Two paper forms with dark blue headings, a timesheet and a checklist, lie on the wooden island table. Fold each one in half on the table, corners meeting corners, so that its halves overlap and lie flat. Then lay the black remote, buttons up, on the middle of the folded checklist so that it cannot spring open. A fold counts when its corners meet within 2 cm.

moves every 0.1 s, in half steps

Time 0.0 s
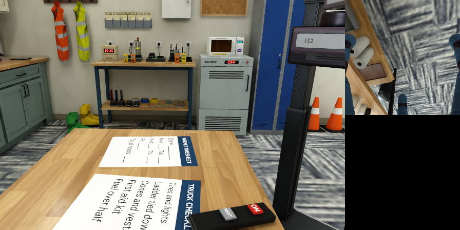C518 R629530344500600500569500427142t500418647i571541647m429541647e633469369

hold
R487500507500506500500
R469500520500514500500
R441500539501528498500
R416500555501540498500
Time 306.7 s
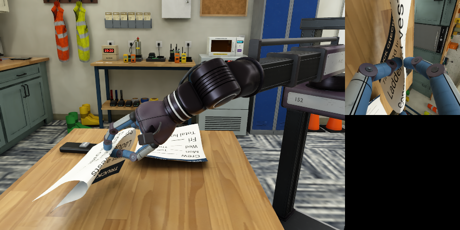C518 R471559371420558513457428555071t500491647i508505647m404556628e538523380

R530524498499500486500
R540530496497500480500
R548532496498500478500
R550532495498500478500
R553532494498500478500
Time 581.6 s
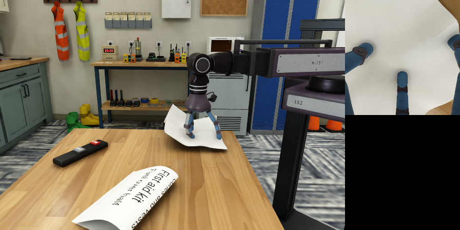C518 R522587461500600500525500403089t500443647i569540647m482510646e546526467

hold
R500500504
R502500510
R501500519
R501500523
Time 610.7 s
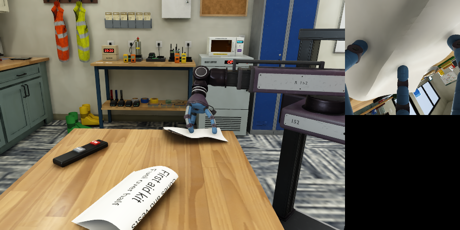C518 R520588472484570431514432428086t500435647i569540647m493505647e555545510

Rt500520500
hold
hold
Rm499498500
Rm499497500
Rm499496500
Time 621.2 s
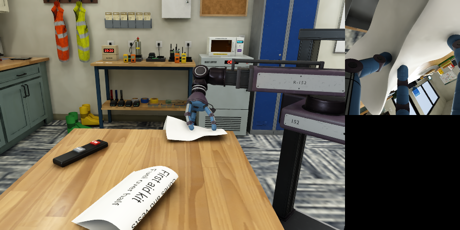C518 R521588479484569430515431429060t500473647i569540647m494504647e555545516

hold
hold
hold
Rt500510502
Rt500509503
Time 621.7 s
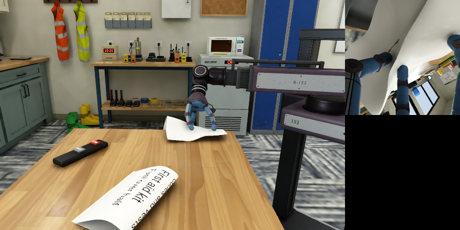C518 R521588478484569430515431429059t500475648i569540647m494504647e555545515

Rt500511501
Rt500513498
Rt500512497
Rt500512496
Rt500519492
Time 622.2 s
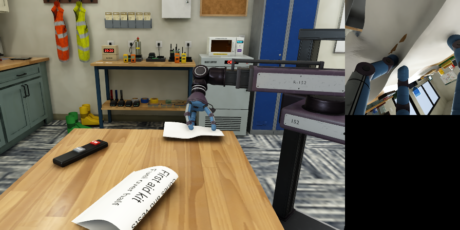C518 R520588479484570430514432428054t500484650i569540647m493505647e555545516

Rt500523488
R502498492t500524487
Rt500524485
hold
Rt500520488
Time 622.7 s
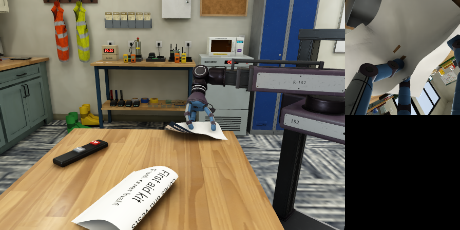C518 R520589480484570431514432428049t500495645i569540647m493510648e555545516

Rt500517490
Rt500514493
Rt500511496
R503498490t500508498
R502498492t500505499
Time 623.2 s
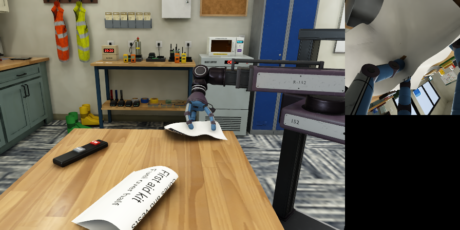C518 R520589480484570431514432428049t500496646i569540647m492511648e555545516

Rt500501500
Rt500498501
Rt500495501
Rt500493501
Rt500493500
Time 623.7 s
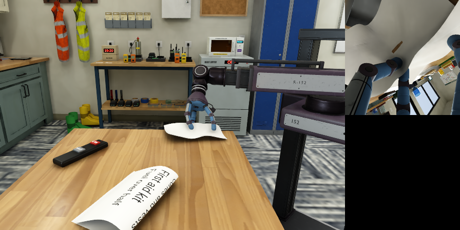C518 R521588480484570430515432428050t500490647i569540647m492506648e555545516

Rt500496500
R500500496t500502500
Rt500505500
Rt500506499
Rt500509498
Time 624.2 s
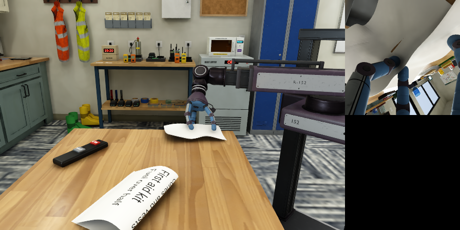C518 R521588480484570430514432428052t500487648i569540647m493506648e555545516

Rt500512496
Rt500515495
Rt500517493
R501498494t500517491
Rt500516489
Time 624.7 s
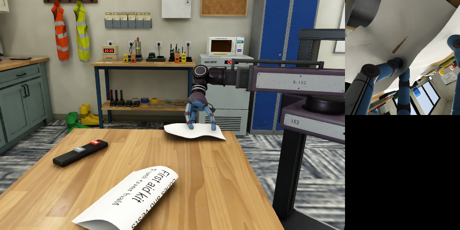C518 R520589480484570431514432428049t500493648i569540647m493508648e555545517

Rt500513490
Rt500511490
Rt500508492
Rt500505496
Rt500500502
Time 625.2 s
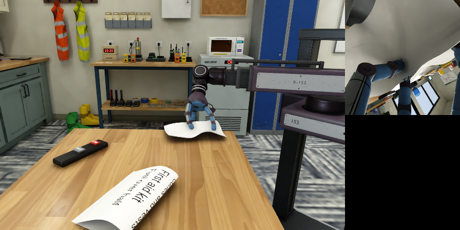C518 R521588480484570430515432428049t500495643i569540647m493509648e555545516

Rt500498503
R501500494t500498503
R499500493
Rt500498502
Rt500497503
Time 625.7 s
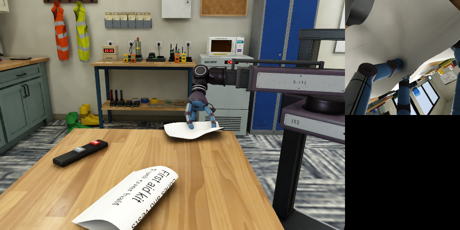C518 R521588480484570430515432428049t500493645i569540647m492508648e555545516

Rt500497504
Rt500496505
hold
Rt500499501
Rt500504497
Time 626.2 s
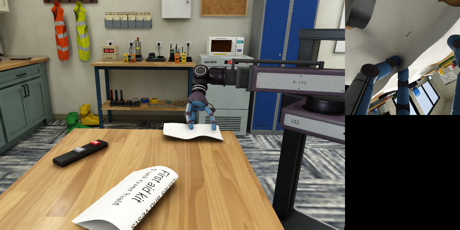C518 R521588480484570430514432428052t500488650i569540647m492506648e555545517

Rt500502497
Rt500502496
Rt500504495
Rt500507496
Rt500505499
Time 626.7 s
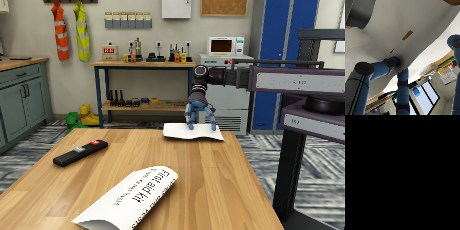C518 R521588480484570430515432428051t500488646i569540647m493505647e555545516

hold
Rt500507499
Rt500510498
Rt500512497
Rt500514495
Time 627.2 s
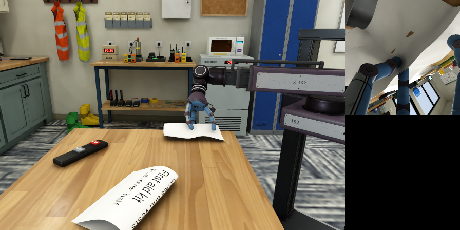C518 R521588480484570430514432428050t500491648i569540647m493507648e555545516

Rt500514493
Rt500514492
Rt500512490
Rt500509491
hold
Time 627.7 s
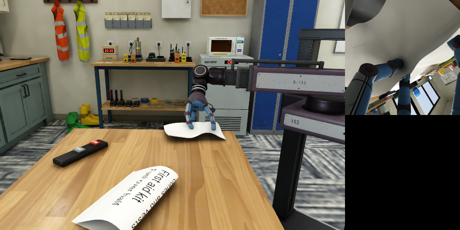C518 R521588480484570430514432428049t500494645i569540647m493509648e555545516

R502498496t500506495
R503498508t500505498
R501498514t500501502
R501500514t500499503
hold
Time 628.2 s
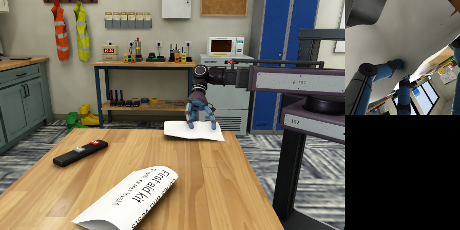C518 R521588481484569430515431429049t500493645i569540647m492508648e555545518

Rt500499501
hold
hold
hold
hold
R497502501502488501500
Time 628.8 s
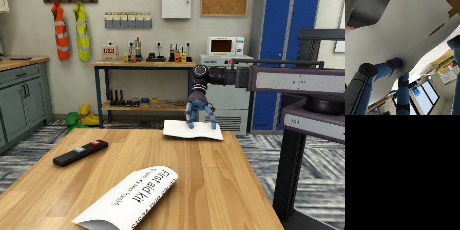C518 R521588482484570430515431429049t500492647i569540647m492506648e555545518

R495504502502476501500
R495504502504468502500
R495504502502466501500
R495502502501466503500
R495502502501466503500
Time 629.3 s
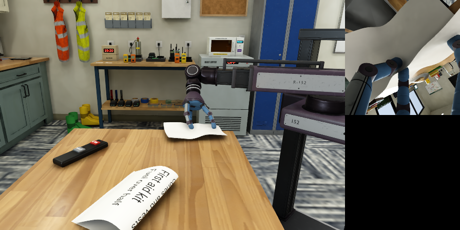C518 R520589482499571429531433432050t500491647i569540647m492507648e545545519

R495500502498466504500
R495498502496468503500
R496498503497476501500
hold
hold
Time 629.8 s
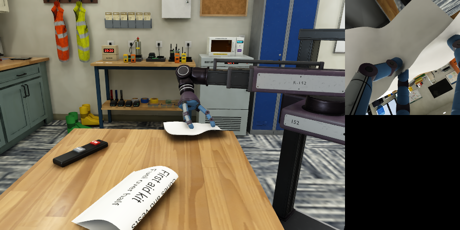C518 R520589483512570429545433441050t500491647i569540647m492506648e537546520

hold
hold
Ri507504497
Ri515509492
Ri515509491
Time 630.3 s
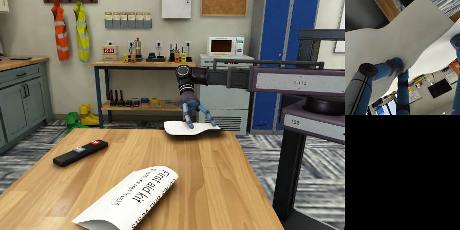C518 R520589483512570429545433441054t500491647i575543644m492506648e537546520

Ri515509490
Ri514508489
Ri512507490
Ri508504493
hold
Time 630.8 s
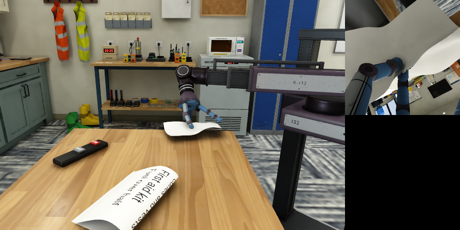C518 R520589483512570429545433441071t500491647i596556629m492506648e537546520

Ri502501498
Ri502501498
Ri502501498
Ri502501498
hold
R498498499
R498488499e501488498
R500472500e501472498
R501454498e502458501
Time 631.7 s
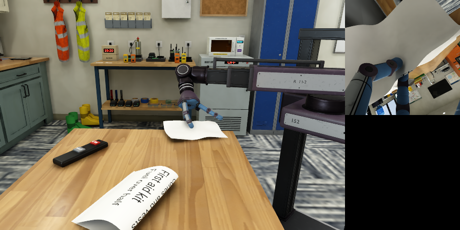C518 R520587483512570429545433441072t500492647i599557626m492506648e537544520

R500442500e501448503
R500438500e501446503
R500442500e499446502
R500454500e501452498
hold
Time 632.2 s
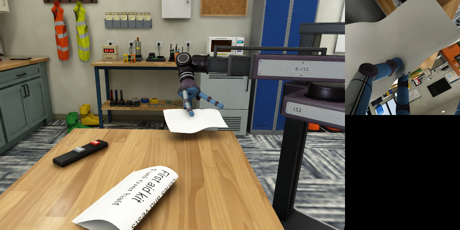C518 R520575483512570429545433441072t500491647i599557626m492506648e537532520

R500490500
hold
hold
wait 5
R500494500
R500482500e501482498
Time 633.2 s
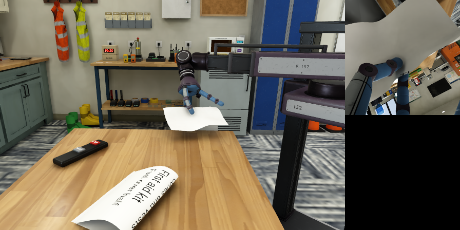C518 R520573483512570429545433441072t500491647i599557626m492506648e537530520

R500464500e500464500
R500446500e499452502
R500434500e500446504
R500432500e499446506
R500436500e499446502
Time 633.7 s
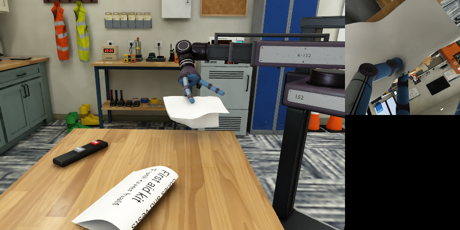C518 R520561483512569428545432442072t500491647i599557626m492506648e537520521

R500440500e500446500
R500450500e502446496
R500466500e503460495
hold
hold
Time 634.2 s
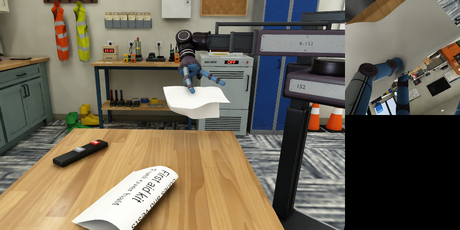C518 R520553483512570430545433441072t500491647i599557626m492506648e537510520

hold
hold
R499496486496502498500
R498490470492506498500
R497482446488510496500
R496476430485514494500
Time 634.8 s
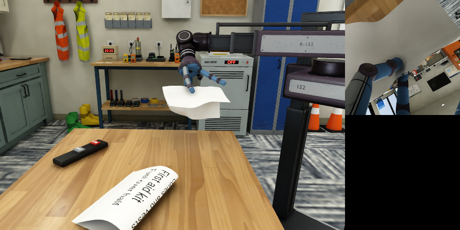C518 R519552477510566426542429443073t500491647i599557626m492506648e537511518

R496470421484514492500
R496468418481514492500
R495468420481514492500
R495468420480514494500
R494466422480512494500
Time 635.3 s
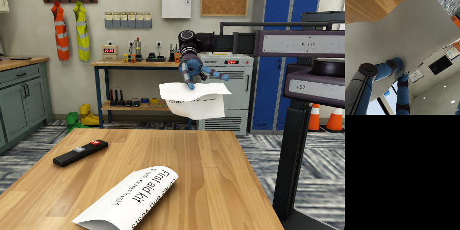C518 R518545459505555417532420449073t500491647i599557626m492506648e539511507

R494464422480510496500
R494462422479510498500
R495462423479510498500
R495460423478510500500
R495460423478510500500
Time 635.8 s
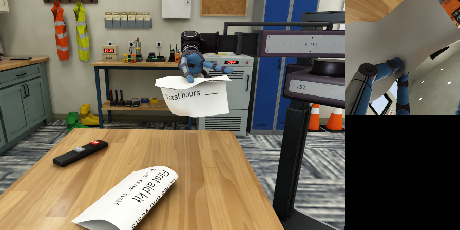C518 R516536441500541409527412460073t500491647i599557626m492506648e541511497

R495458423478508500500
R496460426479508500500
R497464437482506500500
R497472453487506500500
R498482474
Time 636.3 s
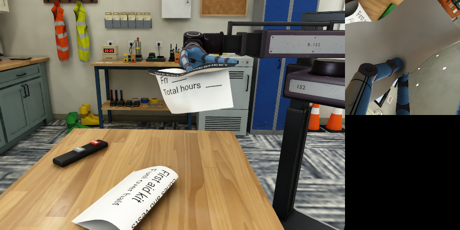C518 R515528427495528404525408471072t500491647i599557626m492506648e543511487

R499492488496502500500
hold
hold
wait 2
R500504500
R500514500e498512499
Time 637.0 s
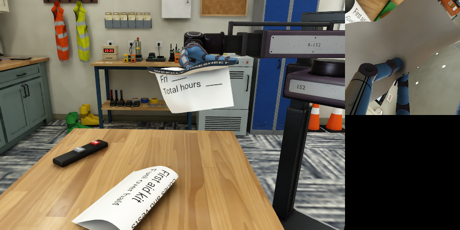C518 R515528426494527404525407472072t500491647i599557626m492506648e543511486

R500530500e498528499
R500546500e498542499
R500562500e498552499
R500570500e499554497
R500568500e499554497
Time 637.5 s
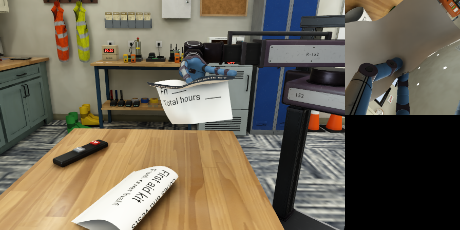C518 R515538426494528404525408471072t500491647i599557626m492506648e543520486

R500564500e498554499
R500560500e498554499
R500558500e498554499
R500560500e498554499
R500554500e497554501
